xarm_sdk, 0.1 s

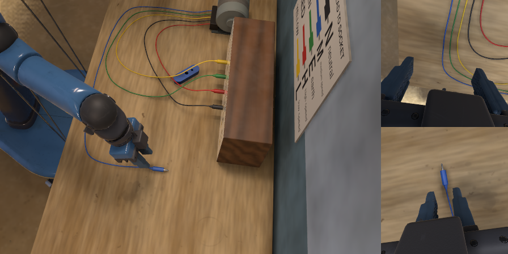R 539 -428 68, 38 0 -93, -2 -100 0, 27. L 474 157 131, 0 0 -100, 0 -100 0, 94. Camera 651 -815 966, -1 48 -88, 99 11 5
right.set_servo_cartesian([538.8, -428.4, 67.6, -179.8, -22.3, -1.2])
right.set_gripper_position(245)
left.set_servo_cartesian([474.4, 156.5, 131.3, 180.0, 0.0, 0.0])
left.set_gripper_position(850)

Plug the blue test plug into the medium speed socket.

right.set_servo_cartesian([544.0, -429.3, 60.3, -179.8, -22.2, -1.2])
left.set_servo_cartesian([474.3, 156.2, 131.4, 180.0, 0.0, 0.1])
